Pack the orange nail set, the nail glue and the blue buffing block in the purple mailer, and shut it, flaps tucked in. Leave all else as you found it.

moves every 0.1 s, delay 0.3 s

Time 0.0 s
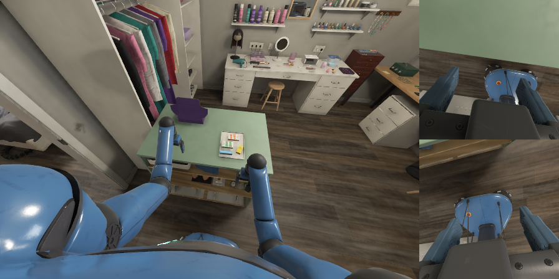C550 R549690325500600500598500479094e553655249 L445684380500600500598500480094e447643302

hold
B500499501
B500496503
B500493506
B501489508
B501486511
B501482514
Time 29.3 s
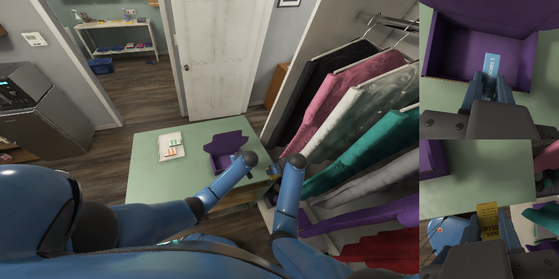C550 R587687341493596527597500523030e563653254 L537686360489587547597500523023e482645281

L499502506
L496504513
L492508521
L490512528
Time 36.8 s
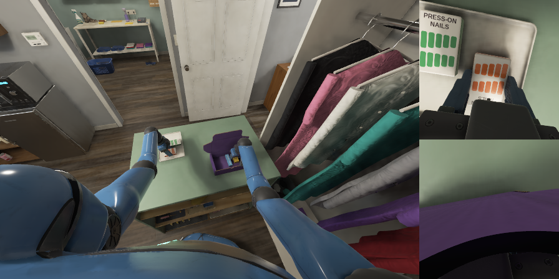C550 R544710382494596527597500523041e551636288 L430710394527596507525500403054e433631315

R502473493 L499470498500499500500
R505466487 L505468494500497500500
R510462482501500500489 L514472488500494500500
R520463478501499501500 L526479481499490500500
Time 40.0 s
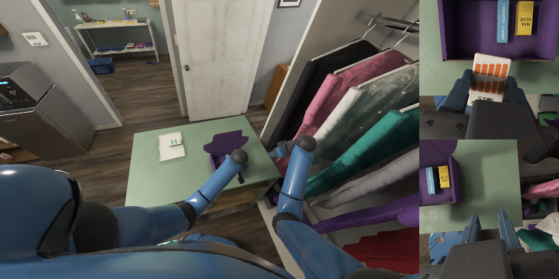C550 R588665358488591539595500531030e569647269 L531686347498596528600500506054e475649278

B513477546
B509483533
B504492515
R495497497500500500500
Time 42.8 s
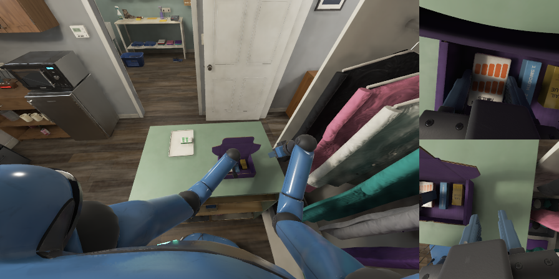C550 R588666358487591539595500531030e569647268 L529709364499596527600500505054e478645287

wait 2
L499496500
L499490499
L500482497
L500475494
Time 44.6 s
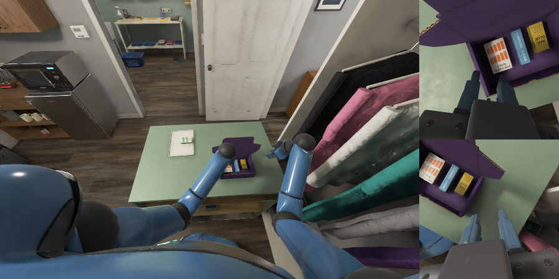C550 R583665358480591536563484576030e569647270 L520678355508594534582513444030e467651277

R491499505502471492500 L484484499504532506500
R492499511500476494500 L485484500504530506500
R494499522497484496500 L486486506502526505500
R497499530493491498500 L488489513499522504500
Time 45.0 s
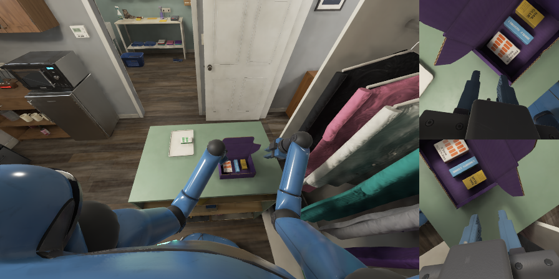C550 R578665359475592531517473595030e568645273 L513671355517593534545524414030e463652276

R498498534490496499500 L492493523495514502500
R499498534490500499500 L494496531492507500500
R499499526493501499500 L496497534490503500500
R499499515496500499500 L497498531491500500500
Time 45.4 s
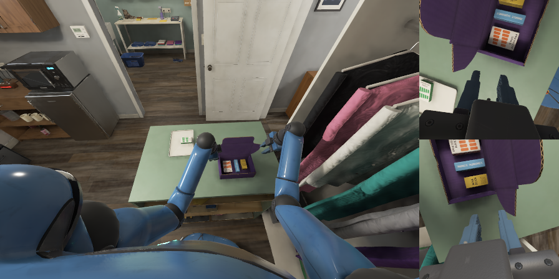C550 R576665369474595518495480598030e570634289 L507666359522593528509526404030e463650284

R500498506 L497498521494500500500
L498497512496500500500
hold
L500499500
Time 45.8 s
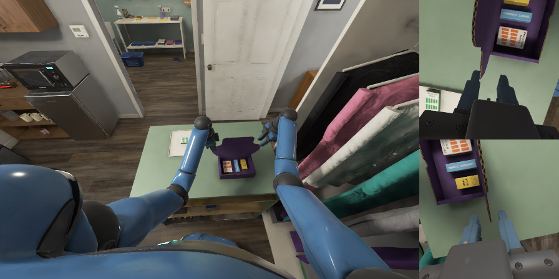C551 R575665379475596509494490599030e571625297 L506665372523596513505513401030e466642298

hold
hold
L500500501
hold
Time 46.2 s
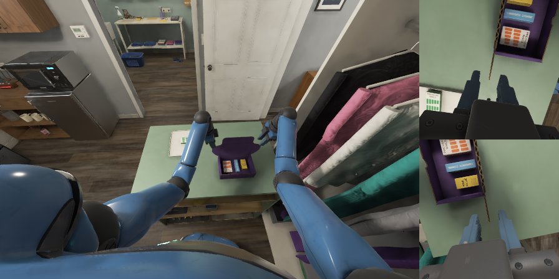C550 R575664379475596509494489599030e571625298 L506664375523597511505510401030e466641301

R499502499499500500500 L501502499499500499500
R499506498498500500500 L502506499498500499500
R498511498496500500500 L503511499496500500500
R496517499494500500500 L505516499495500500500
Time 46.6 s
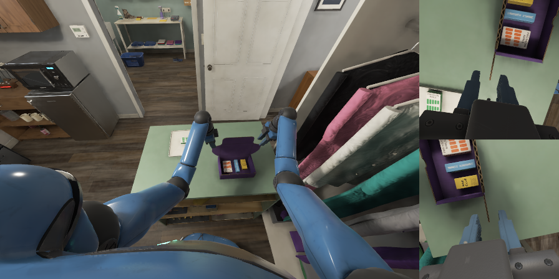C550 R575665379475596509494489599030e571625298 L506665375524597511505510401030e466641301

R496517499494500499500 L505517499494500500500
R498513499496500499500 L504514499495500500500
R499508499498500500470 L502508499498500500470
hold
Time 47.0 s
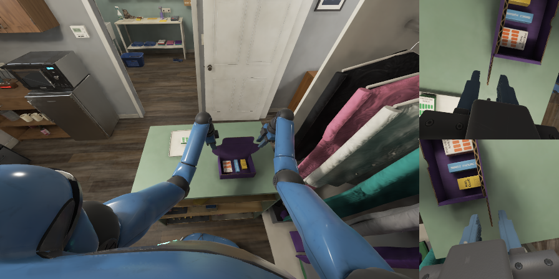C550 R574671378475597502494497600030e570623300 L507671375524597504505503400030e467640302

hold
hold
L500500500
hold
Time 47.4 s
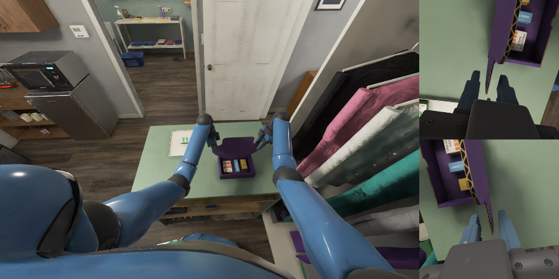C550 R574674378476597499494500600029e570622301 L508674375524597501505500400021e467640302

hold
hold
R500500499500503500500 L500500499499497500500
R500500498500507500500 L500500498499493500500
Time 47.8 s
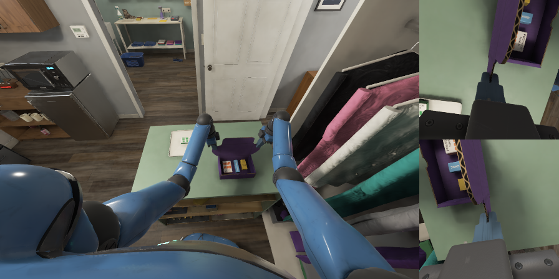C550 R574673378476597499494500600002e570622301 L508673375524597501505500400002e467640303

R499500497500511500500 L501500496500489500500
R499500495500516500500 L501500495500484500500
R499500494500520500500 L502500494500480500500
R498500493500522500500 L503500493500478500500
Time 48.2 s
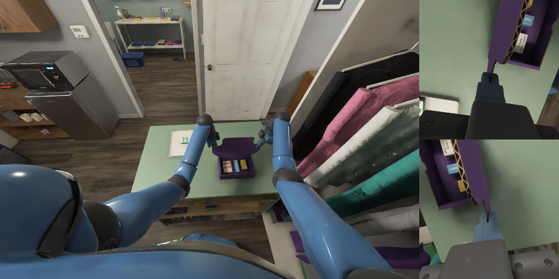C550 R574673377476597501504500600002e570624299 L508673374524597503515500401002e467641301

R498500493500522500500 L503500493500478500500
R497500493500523500500 L503500493500478500500
R496500493500523500500 L504500494500477499500
R496500493501523500500 L505501494501477499500
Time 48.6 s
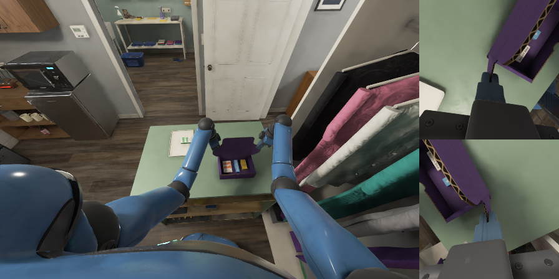C550 R573673375477597509536500593002e568631293 L509673371521597511545500411002e467644296

R496501493501523500500 L505501494501477500500
R495501493502522501500 L506501493502478499500
R495501493502522501500 L506501493503478499500
R494501493503522501500 L506501493503478499500
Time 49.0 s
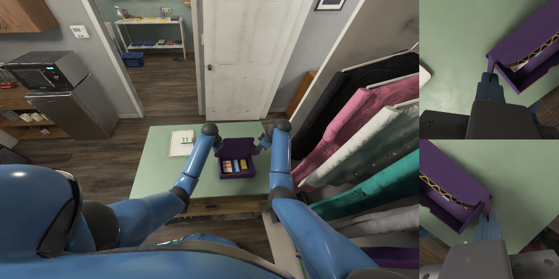C550 R572673372482597518567498575002e566638286 L511674369516597520574501432002e468646291

R494502493503522501500 L506502494503478498500
R494502493504522502500 L507502494504478498500
R494502493504522503500 L507502494505478498500
R493503493505521503500 L507503494506478498500
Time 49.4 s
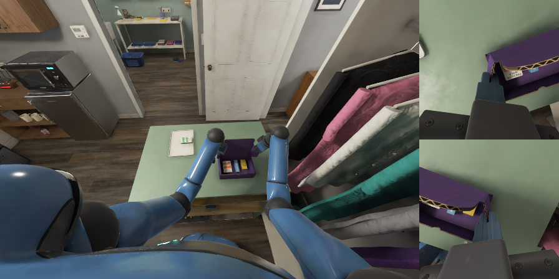C550 R569674369488595529588496548002e562644277 L513674366509595529592503461002e469648286

R494504492507520503500 L507504493508480497500
R494505491510519504500 L506505491511482497500
R495508489513515505500 L505507489514485497500
R497510486517510504500 L504510487518490498500
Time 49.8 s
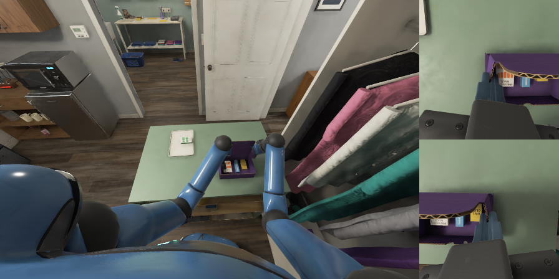C550 R567675365496591540599498516002e559649267 L516675363501592540600502494002e470650280

R499513485520505503500 L503513486521495499500
R500515486521501502500 L502514485522498500500
R500516487521499501500 L501515487522500501500
R501517488522498500500 L500516489522502502500
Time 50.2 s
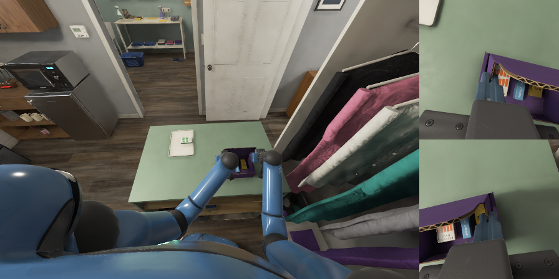C550 R566679360499577564600502499002e556655246 L518679358495577563599497511002e464654268

R501518491521497500500 L500517491521503504500
R501517493520497499500 L500517493520503504500
R501515494517498498500 L500514495517503503500
R501512495513498498500 L501511496513502503500
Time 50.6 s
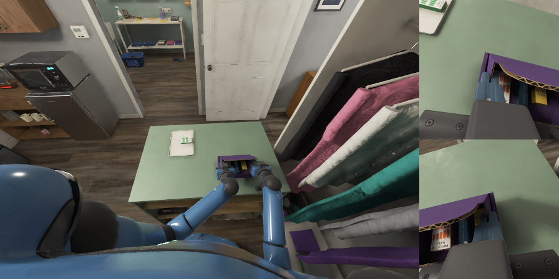C550 R566686356496552586600503502002e553656227 L518686353494552585600497508002e455656258

R501508497508499499500 L501507497508502502500
R501504499 L501503499504501501500
hold
L501500500500500500500
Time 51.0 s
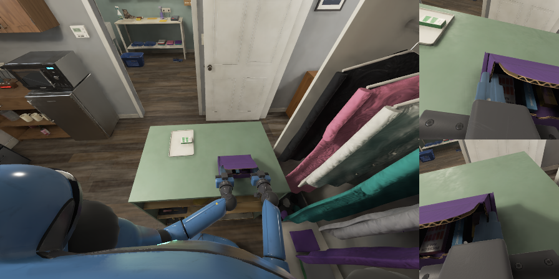C550 R566691353495533594600501505002e552656221 L518691351495533594600500505002e453656256

hold
L501500500500500500514
hold
hold
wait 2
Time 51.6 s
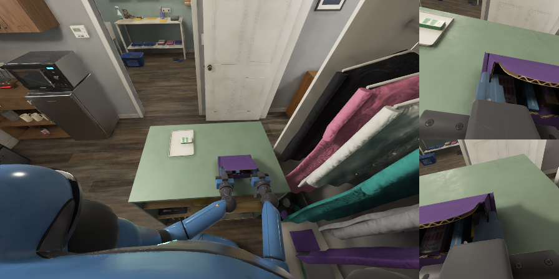C550 R566691353495532595600500505002e552656221 L518691351495532594600500505002e453656256

L500499501
L499498498
L499497493
L496495488499501500500
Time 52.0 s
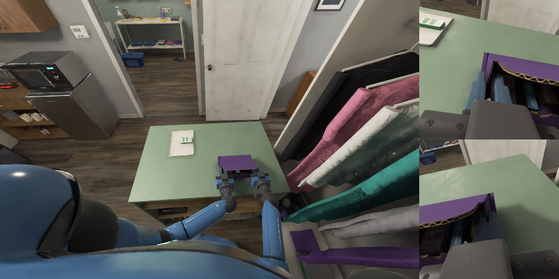C550 R566691353495532594600500505002e551656222 L518691351495532595600500505016e453656256

L490491485498502500500
L479489489497503499500
L467488499495505497500
L466489509491508496534
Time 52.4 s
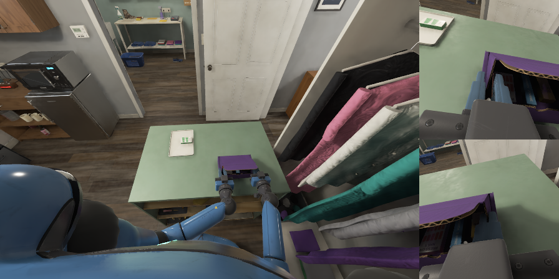C550 R566691353495532594600500505002e551656222 L516689346497534594600500503016e448656254

L475491516488512496500
L484491519487513495500
L493492520487513494500
R501501501500500500500 L499493520487514494500
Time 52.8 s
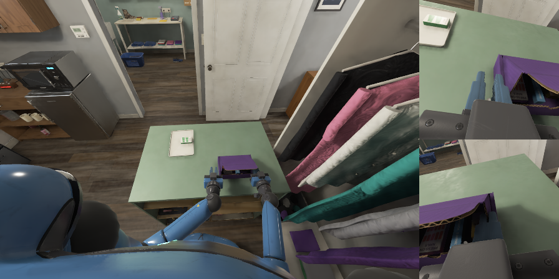C550 R567691353495532594600500505002e552656222 L504684349511546588599494491016e438655244

L501494521487514495500
L504495523485516494500
L507495525482519492540
L515498525480521491540
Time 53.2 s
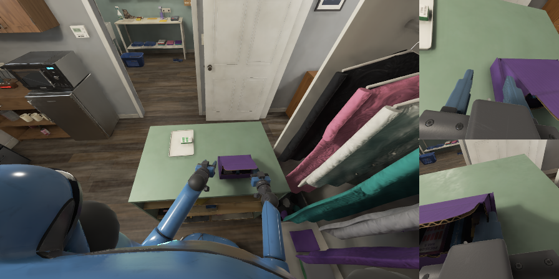C550 R566691354495532595600500505002e552656222 L501681358532561573595482474050e444656246

L525504522479522491528
L534508519479522492500
L538510518480521492500
L541510514484516494500
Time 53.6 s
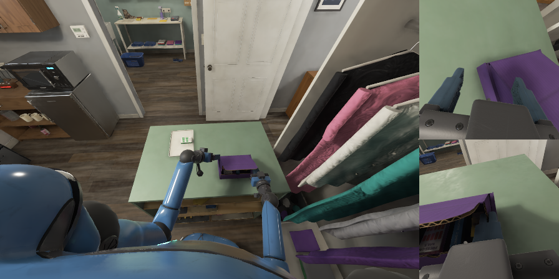C550 R566691353495532595600500505002e552656222 L508681369558571539580460455092e453655270

L544510510489510496500
L542512504495505498500
L536515500
L525517497
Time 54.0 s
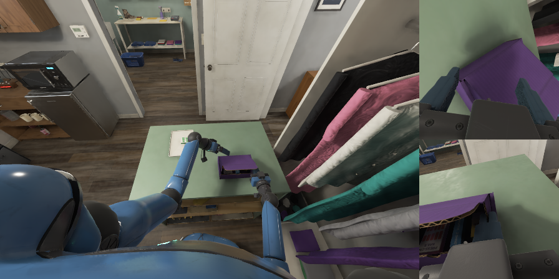C550 R566691353495532595600500505002e552656221 L526685375571571505563441449092e461645295

L514517495
L506513495
R500500499499500500514 L502508497
hold
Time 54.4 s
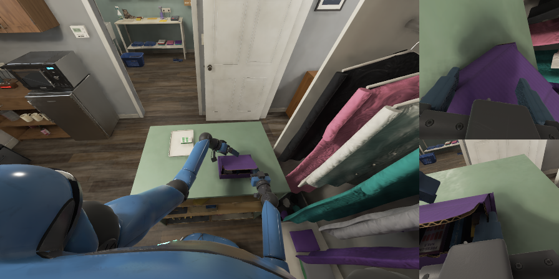C550 R566691354495532595600500505002e551656222 L537692374571570504562440449092e466643298

R500501500500500500500
hold
R500499500 L500501499
R500498496 L500501499
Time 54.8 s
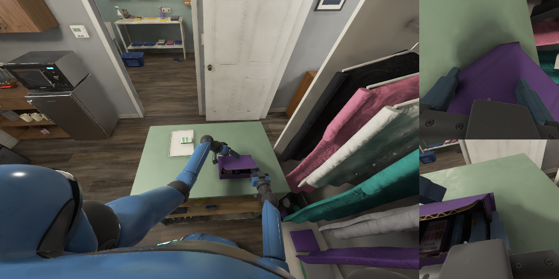C550 R566691353495533594600500505016e552656222 L538694374571570504562440449092e466643298

R500496490
R500492481499500500500
R499488473497500500524
R494483468494500500500
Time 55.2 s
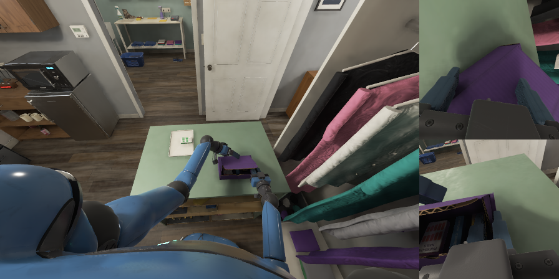C550 R566691351495533594600500505016e551656219 L538694373571570504562440449092e466643297

R489479468491500499500
R481476473489500499500
R473474479489500500500
R469474486491500500500
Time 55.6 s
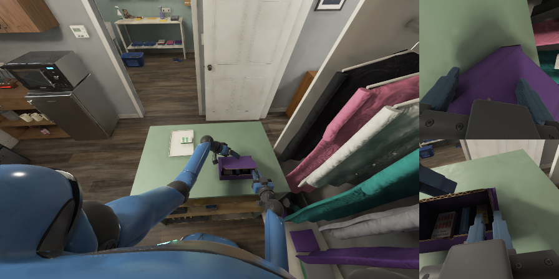C550 R564684338495541591600500505030e548653207 L538694373571570504562440449092e466643298

R467476492494500499500
R466479498496500500500
R466482503
R472486504
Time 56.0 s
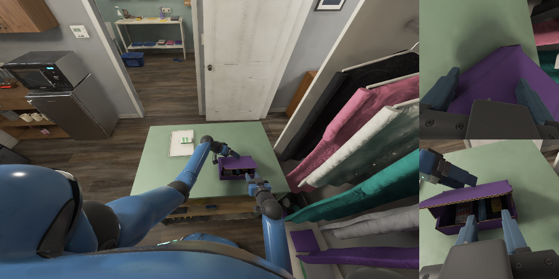C550 R551673331496553585600499505040e554652202 L538694373571570504562440449092e466643298

R481491503500499500500
R489495502
hold
hold
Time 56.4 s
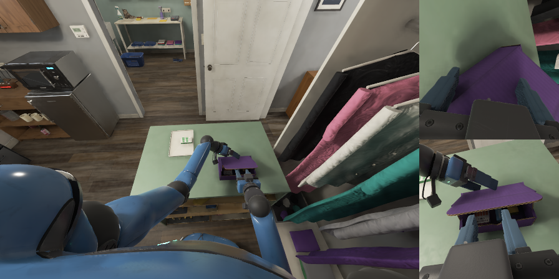C550 R539666332496554584600500505040e560653208 L538694373571570504562440449092e466643297

hold
hold
R499500507
R498500514500501500500
R498503514
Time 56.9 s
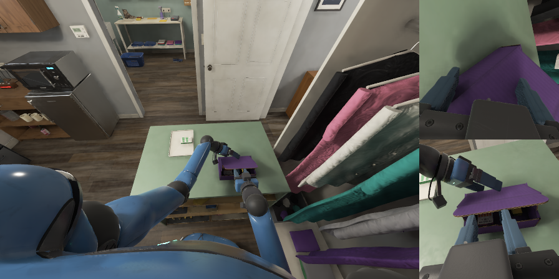C550 R538666333496554584600500505040e560653208 L538694373571570504562440449092e466643298

R499506511
R501509507501499500500
R501512503502499500500
R501515501503500500500
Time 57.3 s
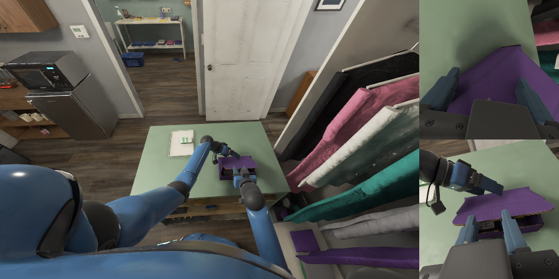C550 R538667338497554584600500504040e558655213 L538694373571570504562440449092e466643297

R500516500504500500500
R500519501504500500500
R499521503504500500500
R499522503503500500500 L501502497
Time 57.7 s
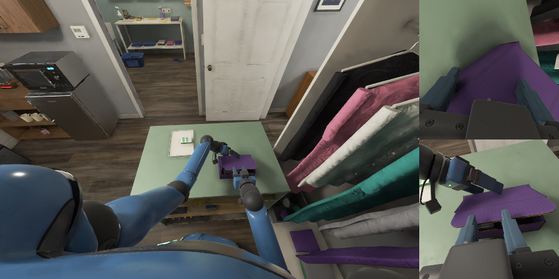C550 R538672338496550586600500505040e559654211 L538694375571570505562441448093e466643299

R499521502502500500500 L501503496498501500500
R500519502 L501504496
R500518502499500500500 L501504496
R500518504496500500500 L501504496
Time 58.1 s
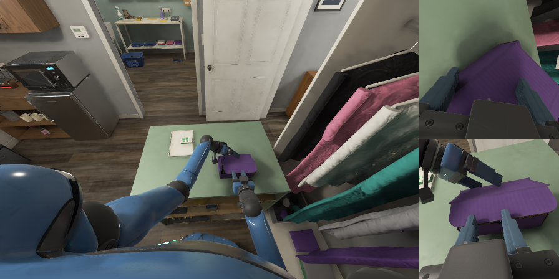C550 R538680337496546588600500505040e560653207 L537694374571571505562442447092e466643298

R499518506493500500500 L501504496499500500500
R499516509490500499500
R500513510488501499500 L501503497
R500509510485501499500
